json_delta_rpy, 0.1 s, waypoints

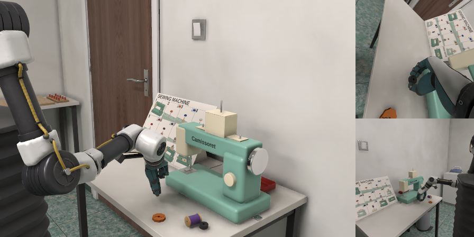R 440 -286 50, 11 -14 -98, 78 63 0, 21, tips 15 27 124, 23 62 126, 6 63 125, -10 43 56, -22 42 51. Base. Camera -429 -879 559, 84 49 -24, 51 -86 1

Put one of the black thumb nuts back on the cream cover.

{"arm": {"position": {"x": 29.2, "y": -10.8, "z": 44.0}, "rotation": {"roll": 0.0, "pitch": 0.0, "yaw": 0.1}, "grip": 0.06, "thumb": {"thumb_x": 1.0, "thumb_y": 10.5, "thumb_z": -2.0}, "index": {"index_x": -0.9, "index_y": -5.8, "index_z": -1.9}, "middle": {"middle_x": 0.0, "middle_y": -5.5, "middle_z": -2.0}, "ring": {"ring_x": -0.2, "ring_y": -0.6, "ring_z": 0.1}, "little": {"little_x": 0.6, "little_y": -0.5, "little_z": 0.1}}, "base": {"forward": 0.1, "left": -0.1, "turn_left": 0.0}}
